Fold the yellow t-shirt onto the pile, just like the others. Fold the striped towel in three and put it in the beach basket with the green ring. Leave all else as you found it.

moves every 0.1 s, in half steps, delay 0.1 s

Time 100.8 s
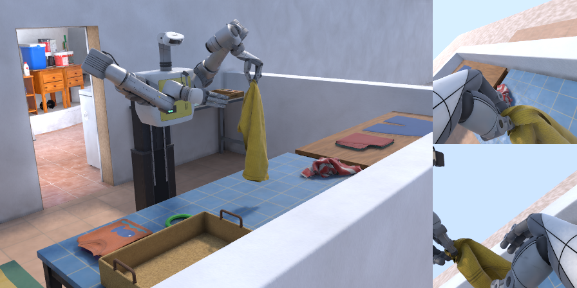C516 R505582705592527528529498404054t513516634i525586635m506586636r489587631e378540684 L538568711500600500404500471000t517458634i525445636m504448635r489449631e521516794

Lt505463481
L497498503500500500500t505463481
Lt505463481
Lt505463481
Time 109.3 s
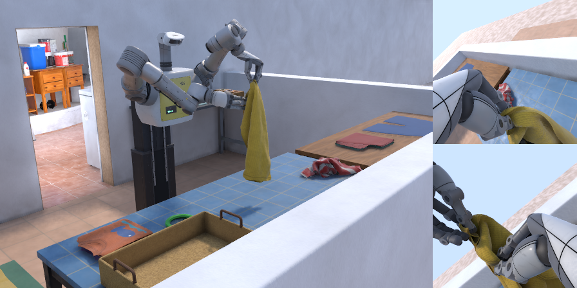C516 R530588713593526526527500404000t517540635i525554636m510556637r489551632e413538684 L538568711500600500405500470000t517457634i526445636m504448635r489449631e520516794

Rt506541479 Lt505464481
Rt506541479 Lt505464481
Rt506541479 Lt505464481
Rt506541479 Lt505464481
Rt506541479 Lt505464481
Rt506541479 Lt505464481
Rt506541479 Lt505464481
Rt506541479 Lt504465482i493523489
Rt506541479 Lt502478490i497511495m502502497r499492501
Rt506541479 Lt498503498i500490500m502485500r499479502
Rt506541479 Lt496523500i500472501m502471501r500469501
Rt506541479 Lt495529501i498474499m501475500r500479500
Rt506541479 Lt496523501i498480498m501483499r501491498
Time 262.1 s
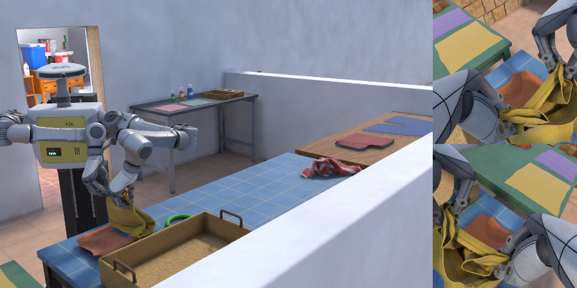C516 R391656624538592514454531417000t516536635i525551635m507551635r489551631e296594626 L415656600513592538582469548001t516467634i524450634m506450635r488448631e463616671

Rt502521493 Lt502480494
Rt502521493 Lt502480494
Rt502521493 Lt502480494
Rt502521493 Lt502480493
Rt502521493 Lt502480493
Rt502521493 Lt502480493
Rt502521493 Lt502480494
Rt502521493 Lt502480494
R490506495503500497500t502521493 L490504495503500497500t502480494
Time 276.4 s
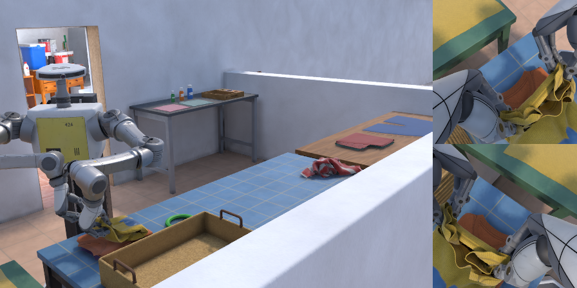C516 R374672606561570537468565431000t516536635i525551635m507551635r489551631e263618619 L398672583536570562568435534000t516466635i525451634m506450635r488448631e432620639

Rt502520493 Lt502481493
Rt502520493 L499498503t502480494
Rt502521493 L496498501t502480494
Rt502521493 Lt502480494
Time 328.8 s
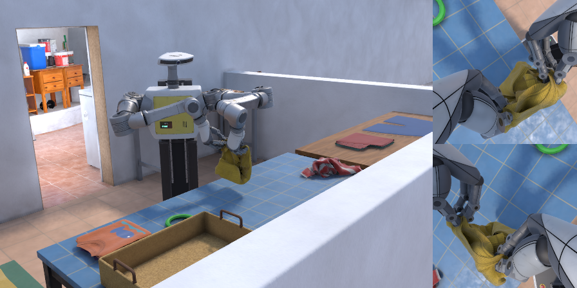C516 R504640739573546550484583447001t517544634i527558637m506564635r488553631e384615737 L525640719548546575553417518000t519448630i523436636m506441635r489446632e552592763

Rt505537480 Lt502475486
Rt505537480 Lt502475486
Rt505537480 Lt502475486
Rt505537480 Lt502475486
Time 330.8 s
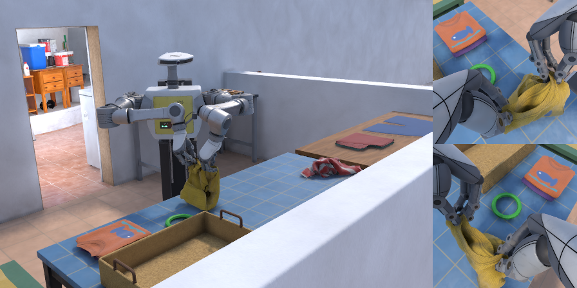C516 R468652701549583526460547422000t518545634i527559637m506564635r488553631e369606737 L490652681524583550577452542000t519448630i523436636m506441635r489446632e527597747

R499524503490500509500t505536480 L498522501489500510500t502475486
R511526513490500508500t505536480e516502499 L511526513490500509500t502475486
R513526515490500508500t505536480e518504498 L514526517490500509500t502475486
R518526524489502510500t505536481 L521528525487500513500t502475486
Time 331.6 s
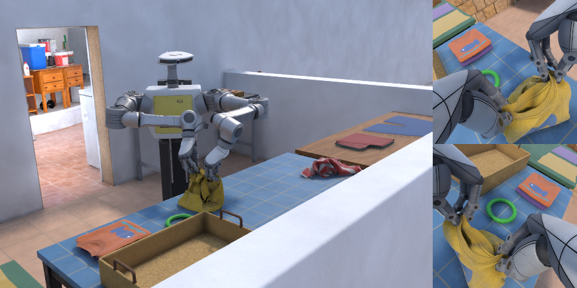C516 R473664706533594509453524415000t518545634i527559637m506564635r488553631e378606736 L495664685509594533584475549000t519448630i523436636m506441635r489446632e547604757

R531528538484500516500t505536481 L531528538485500518500t502475486
R531530538484500516500t504535481m500491496 L531530538484498516500t502475486
R531530538484500516500t504535481i491473487 L531530538484498516500t502475486
R531530536485500513500t504535481e567508512 L531530538486500515500t502475486
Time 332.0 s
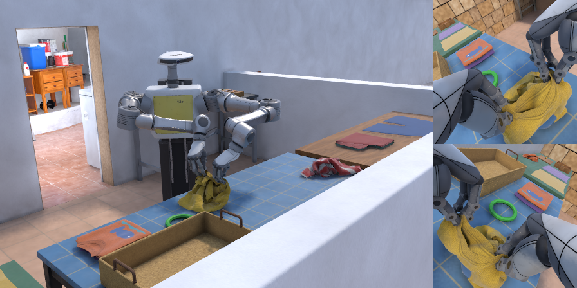C516 R480671714521598497451508413000t518546634i528559637m506561634r488553631e392608738 L502671693497598520585492552000t519448630i523436636m506441635r489446632e562609770

R528534533489500512500t504535481 L530532534489500512500t502475486e536526545
R527536531490500509500t504535481 L527536531490500509500t502475486e530516541
R527532531490500509500t504534481 L526534529490500509500t502475486
R525536532489500510500t504534481 L526538534490500509500t502475486
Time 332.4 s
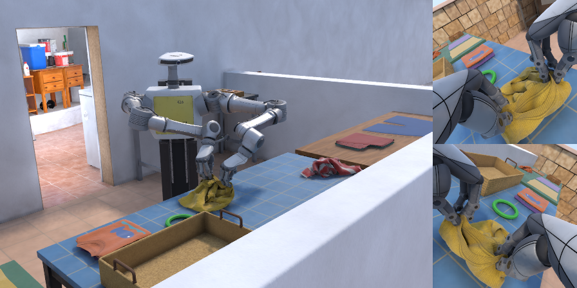C516 R487679720513599488451496413000t518547634i528559637m506561634r488553631e405610741 L508679699488599512586504552000t519448630i523436636m506441635r489446632e571613781

R527534531488500508500t504534481 L528532533490500509500t502475486
R528536533490500509500t504534481 L528534533490500509500t502475486
R528536533490500509500t504534481 L527536531490500509500t502475486
R527534531490500509500t504534481 L525536532491500511500t502475486
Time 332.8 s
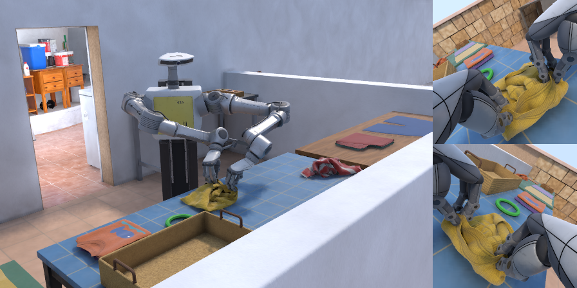C516 R493687726505598481451486414000t518547634i528559637m506561634r488553631e417615745 L514686706481598505585514551000t519448630i523436636m506441635r489446632e577617791

R524532530490498508500t504534481 L524532530490500509500t502475486
R513518521493498504500t504534481 L514520518t502475486
R503506510t504534481 L502506508t502475486
Rt504534481 Lt502475486
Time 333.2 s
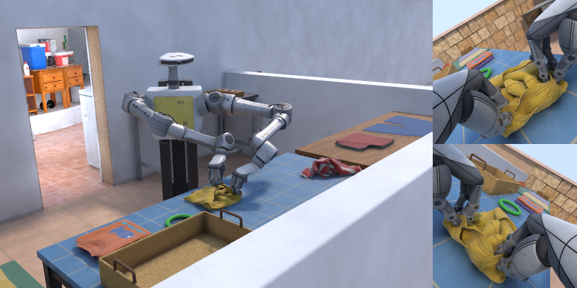C516 R497692731500597475453478414000t518547634i528559637m506561634r488553631e426620751 L518692710476597499584521550000t519448630i523436636m506441635r489446632e581621798

Rt504534481 Lt502475486
Rt504534481 Lt502475486
Rt504534481 Lt502475486
Rt504534481 Lt502475486
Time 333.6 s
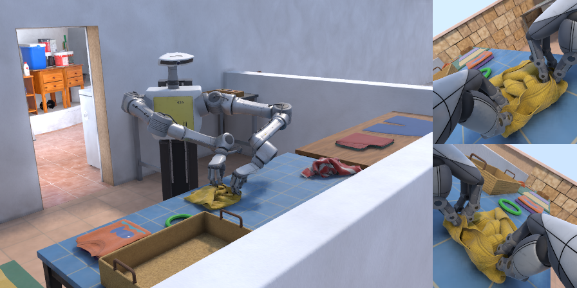C516 R497692731501597475453479414000t518547634i528559637m506561634r488553631e426620751 L518692710476597500584521550000t519448630i523436636m506441635r489446632e581621798

R496498501t504534481 Lt502475486
Rt504534481 Lt502475486
Rt504534481 Lt502475486
Rt504534481 Lt502475486
Rt504534481 Lt502475486
Rt504534481 Lt502475486
Rt504534481 Lt502475486
Rt504534481 Lt502475486
Rt504534481 Lt502475486
Rt504534481 Lt502475486
Rt504534481 Lt502475486
Rt504534481 Lt502475486
Rt504534481 Lt502475486
Rt504534481 Lt502475486
Rt504534481 Lt502475486
Rt504534481 Lt502475486
Rt504534481 Lt502475486
Rt504534481 Lt502475486
Rt504534481 Lt502475486
Rt504534481 Lt502475486
Rt504534481 Lt502475486
Rt504534481 Lt502475486
Rt504534481 Lt502475486
Rt504534481 Lt502475486
Rt504534481 Lt502475486
Rt504534481 Lt502475486
Rt504534481 Lt502475486
Rt504534481 Lt502475486
Rt504534481 Lt502475486
Rt504534481 Lt502475486
Rt504534481 Lt502475486
Rt504534481 Lt502475486
Rt504534481 Lt502475486
Rt504534481 Lt502475486
Rt504534481 Lt502475486
Rt504534481 Lt502475486
Rt504534481 Lt502475486
Rt504534481 Lt502475486
Rt504534481 Lt502475486
Rt504534481 Lt502475486
Rt504534481 Lt502475486
Rt504534481 Lt502475486
Rt504534481 Lt502475486
Rm500509501r501507500 Lt502475486
Rm500508500 Lt502475486
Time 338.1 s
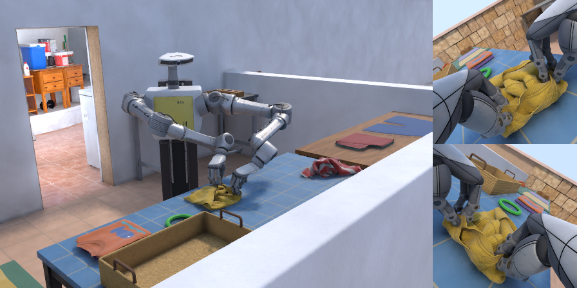C516 R497692731501597475453479414000t518547634i528559637m506561634r488553631e426620751 L518692710476597500584521550000t519448630i523436636m506441635r489446632e581621798

Rm500508500r501507500 Lt502475486
Rm500510501r500507499 Lt502475486
Rm500511501r500508500 Lt502475486
Rm500511501r500509500 Lt502475486
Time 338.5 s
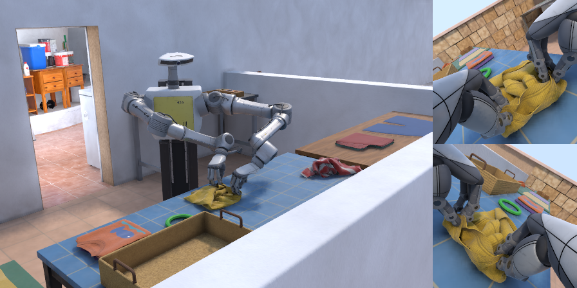C516 R497692731501597475453479414000t518548633i529559637m506569634r489560631e426620751 L518692710476597500584521550000t519448630i523436636m506441635r489446632e581621798

Rm500511500r500511501 Lt502475486
Rm500510500r500511501 Lt502475486
Rr500511501 Lt502475486
Rr500511500 Lt502475486
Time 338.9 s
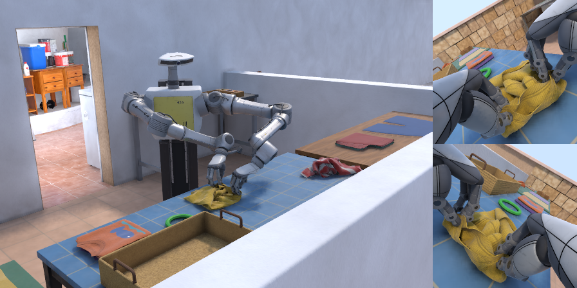C516 R497692731501597475453479414008t518548633i529559637m506585635r489574632e426620751 L518692710476597500584521550000t519448630i523436636m506441635r489446632e581621798

Rr500511500 Lt502475486
Rr499511499 Lt502475486
Rr499508499 Lt502475486
Lt502475486
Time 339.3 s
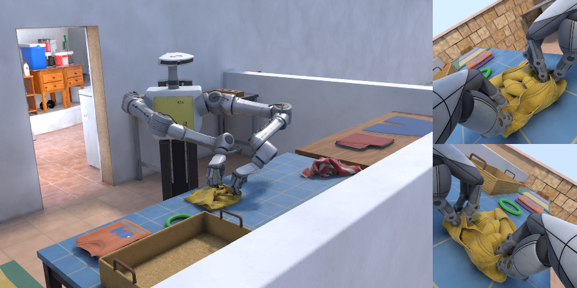C516 R497692731501597475453479414009t518548633i529559637m506587635r489588632e426620751 L518692710476597500584521550000t519448630i523436636m506441635r489446632e581621798

Lt502475486
Lt502475486
Lt502475486
Lt502475486
R496490499502500499500 L497490499t502475486
R492474494506500494500e484484488 L492472494505500496500t502475486
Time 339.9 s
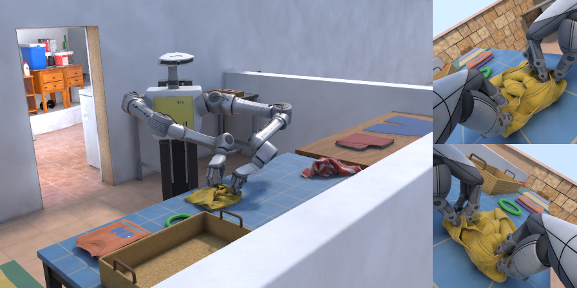C516 R497692731501597475453479414009t518548633i529559637m506588635r488592631e426620751 L518692710476597500584521550000t519448630i523436636m506441635r489446632e581621798

R488458489510502491500e469472481 L487456492510500491500t502475486
R484452488511502490500e468466479 L484450488511500488500t502475486
R486452488511500490500e469454481 L486452488511500490500t502475486
R488450489511500490500e472446484 L486450488511500490500t502475486
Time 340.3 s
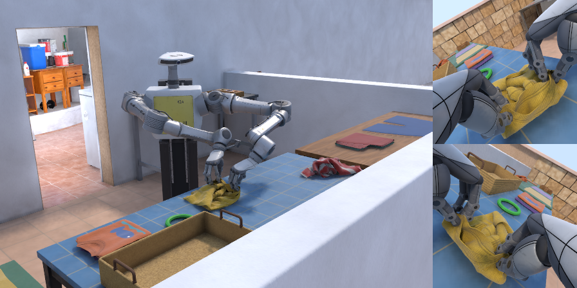C516 R495685729506598481451487414009t518548633i529559637m506588635r488592631e420615747 L516685708481598505585513551000t519448630i523436636m506441635r489446632e579616794

R486450490511500490500e467456483 L486450488510500491500t502475486
R484450488510500491500 L484450488510500491500t502475486
R482448485508500491500 L483448487508500491500t502475486
R482448485508500493500 L483448487506500494500t502475486
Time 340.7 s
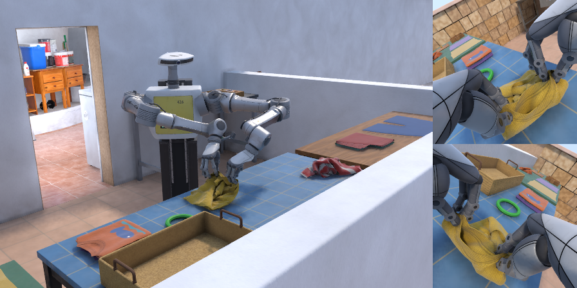C516 R493675726513599489451497413009t518548633i529559637m506588635r488593631e413606744 L514675705488598513585503552000t519448630i523436636m506441635r489446632e576611789

R483448487506500494500 L483448487506502494500t502475486
R484448488506500494500 L483448487508502493500t502475486
R483450487508500493500 L483448487508500493500t502475486
R483450487508500493500e471472495 L481448487506500492500t502475486e477472468
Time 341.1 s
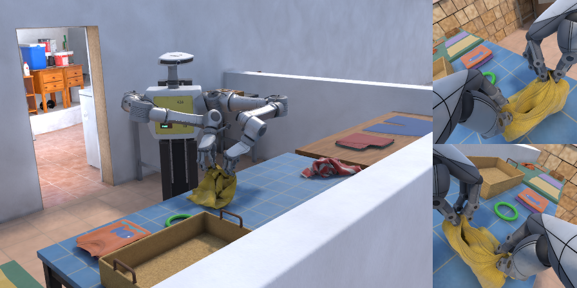C516 R490666723518598494451503413009t518548633i529559637m506588635r488593631e405601741 L511666703493598518586497551000t519448630i523436636m506441635r489446632e573607783

R483448487506500494500e471474495 L481448487506500492500t502475486
R483446487506500494500e473476496 L484446488506500494500t502475486
R483448487506500494500 L483448487506500494500t502475486
R483450487506500494500 L483450487508500491500t502475486
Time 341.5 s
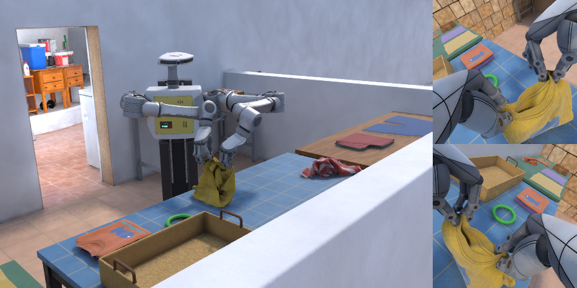C516 R486654720523597500451512414009t518548633i529559637m506588635r488593631e398595740 L508654699498597524585489551000t519448630i523436636m506441635r489446632e568601777

R483450487508500491500 L483450487508500491500t502475486
R483448487508500491500 L481448487506500494500t502475486
R486456490506500494500 L484454488504500494500t502475486
R491474497 L491474497t502475486
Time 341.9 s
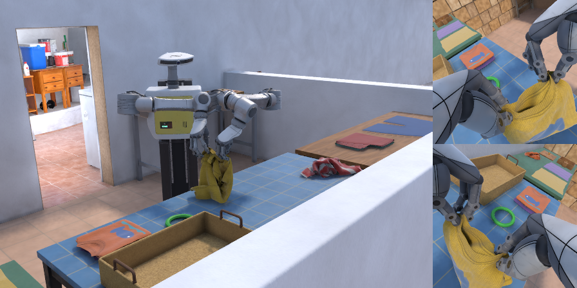C516 R484643717529596505452519414009t518548633i529559637m506588635r488593631e392591739 L505643696503596529585482550000t519448630i523436636m506441635r489446632e562596771

Lt502475486
Lt502475486
Lt502475486
R496498501 L496498501t502475486
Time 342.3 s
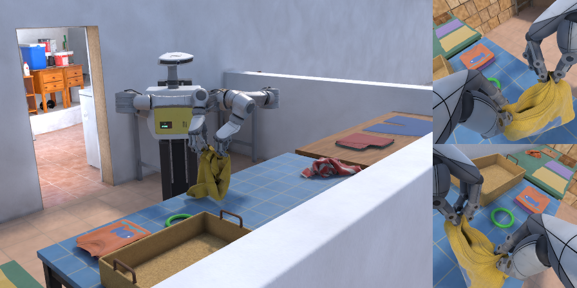C516 R483640716530595507452521415009t518548633i529559637m506588635r488593631e391590739 L504640695505595530584480550000t519448630i523436636m506441635r489446632e561595770

Lt502475486
R496498501 Lt502475486
R496498501 Lt502475486
Lt502475486
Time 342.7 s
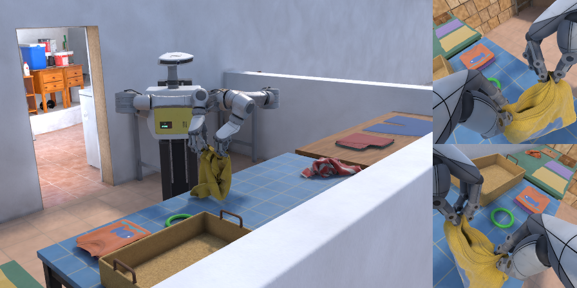C516 R483640716530595507452521415009t518548633i529559637m506588635r488593631e390590739 L504640695505595530584480550000t519448630i523436636m506441635r489446632e560595770

Lt502475486
Lt502475486
Lt502475486
Lt502475486
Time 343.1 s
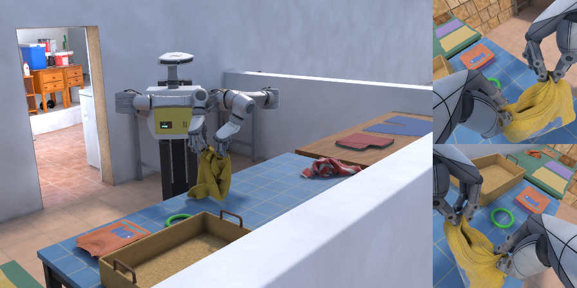C516 R483640716530595507452521415009t518548633i529559637m506588635r488593631e390590739 L504640695505595530584480550000t519448630i523436636m506441635r489446632e561595770

Lt502475486
Lt502475486
Lt502475486
Lt502475486
